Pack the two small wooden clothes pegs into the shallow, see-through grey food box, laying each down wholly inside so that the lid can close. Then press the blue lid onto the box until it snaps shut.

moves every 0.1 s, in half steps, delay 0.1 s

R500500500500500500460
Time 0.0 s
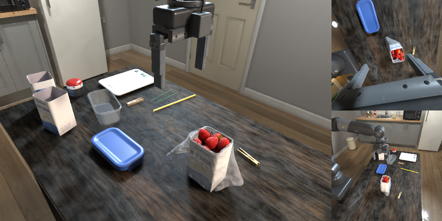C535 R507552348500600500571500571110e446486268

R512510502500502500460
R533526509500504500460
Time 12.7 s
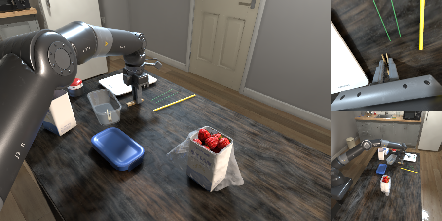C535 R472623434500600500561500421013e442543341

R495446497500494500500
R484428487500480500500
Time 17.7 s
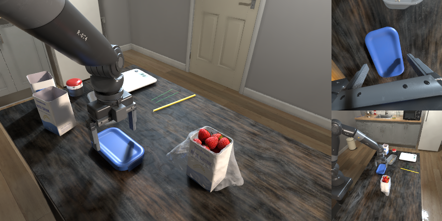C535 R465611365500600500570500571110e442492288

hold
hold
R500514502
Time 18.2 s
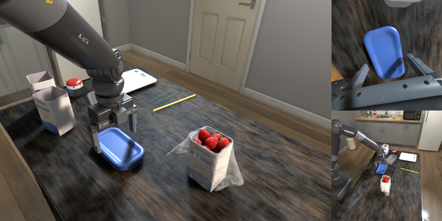C535 R465615366500600500570500571110e443493290

R500536502
R500528500
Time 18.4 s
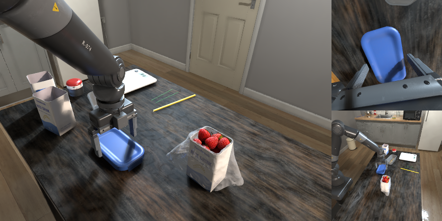C535 R465619366500600500570500571110e444494293

R500518500
hold
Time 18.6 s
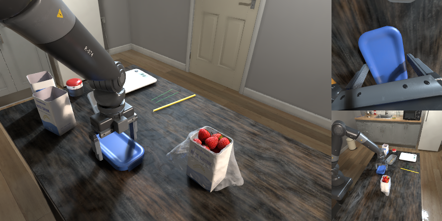C535 R465621366500600500570500571110e444495294

R500502500
R500500500500500500485
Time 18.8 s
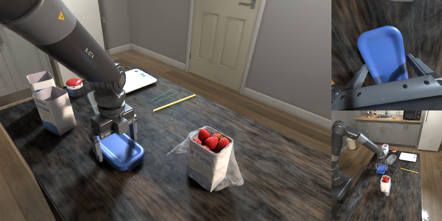C535 R465621366500600500570500571110e444495294

hold
hold
hold
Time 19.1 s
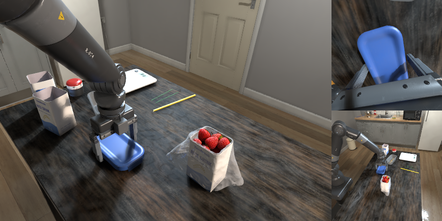C535 R465621366500600500570500571101e444495294

hold
hold
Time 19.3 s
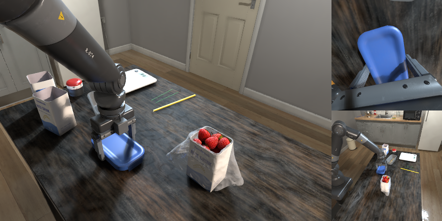C535 R465621366500600500570500571098e444495294

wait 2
R500472502
R497442505500502500500
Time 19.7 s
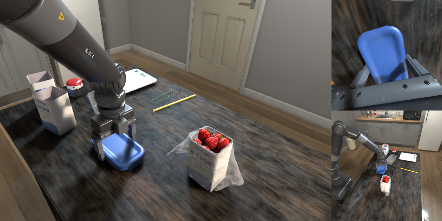C535 R465619366500600500570500571098e444494293

R492422519500504500500
R486418536500506500500
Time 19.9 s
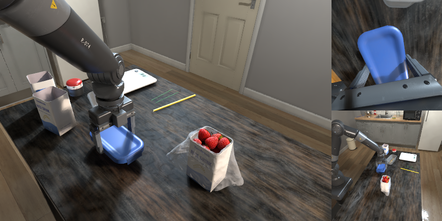C535 R464611368500600500571500570098e442493290

R478432559500510500500
R470452578500514500500
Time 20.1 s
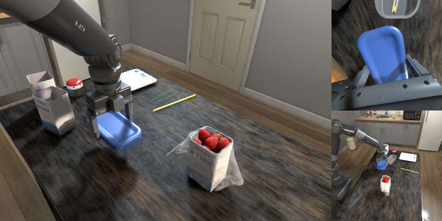C535 R462603374500600500574500567098e441493290

R465474593500516500500
R464488597500516500500
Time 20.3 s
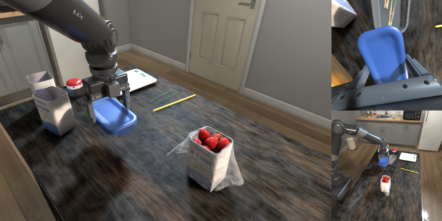C535 R458599384500600500578500563098e440495296

R464494597500516500500
R464494597500516500500
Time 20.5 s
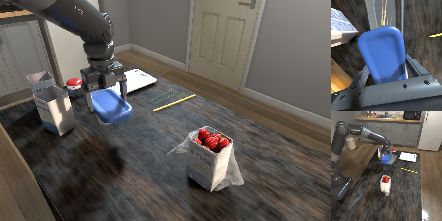C535 R454599395500600500581500558098e439500304

R467496591500516500500
R469500581502514500500
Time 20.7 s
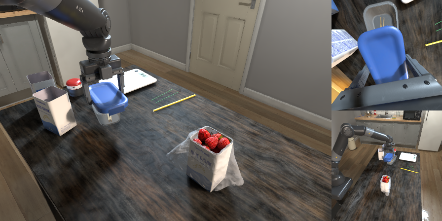C535 R450598405500600499585500553098e437505311

R475506564502510500500
R483512545500508500500
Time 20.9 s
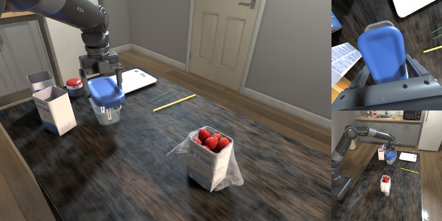C535 R447599412500600500587500549098e436510317

R493508525
R498502508
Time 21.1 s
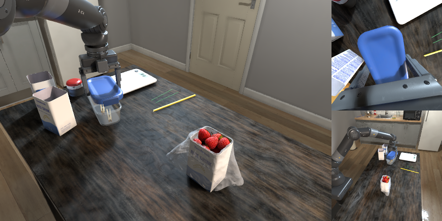C535 R446600415500600499588500547098e436513320

hold
hold
R499508496488500508490
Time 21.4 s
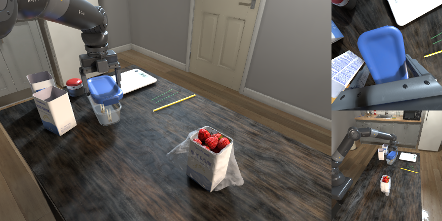C535 R446600415500600500588500547098e436512320

R497516493477500514490
R498520498477502514490
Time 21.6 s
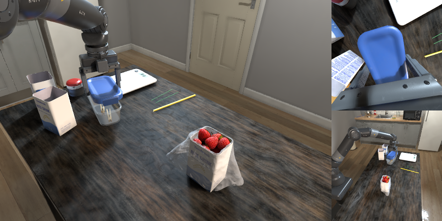C535 R446601415497600494588506547098e438517323

R500516502484502509500
R502516502491500504500
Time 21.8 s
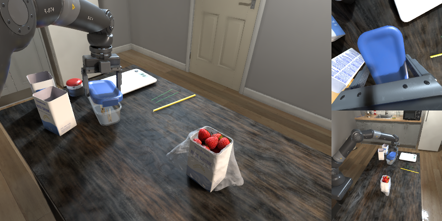C535 R446603415492599486588514546097e439521327

R500516500
R500510500
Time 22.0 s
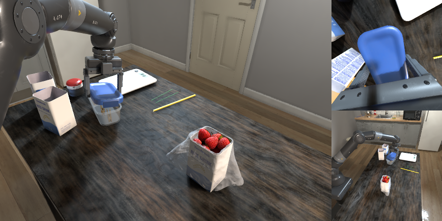C535 R446605415491598483588516546097e439522328

R500506500
R497502493
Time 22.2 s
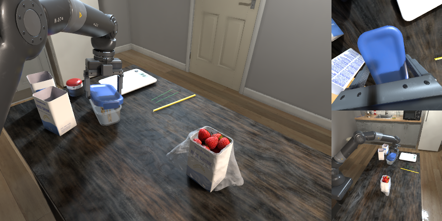C535 R446606415491598483588516546097e439522328

R495502485e505484487
R497504487507500495500
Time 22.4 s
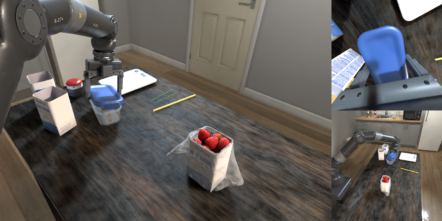C535 R446606414491598483588516546097e440521327

R499508494514500493500
R499510496516500493500
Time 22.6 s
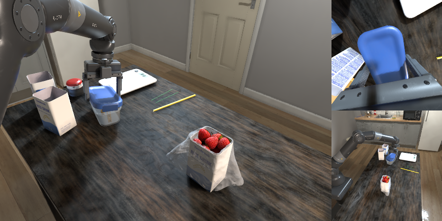C535 R445607413493599487588512546097e439518324

R501508496514500493500
R499510496514498493500
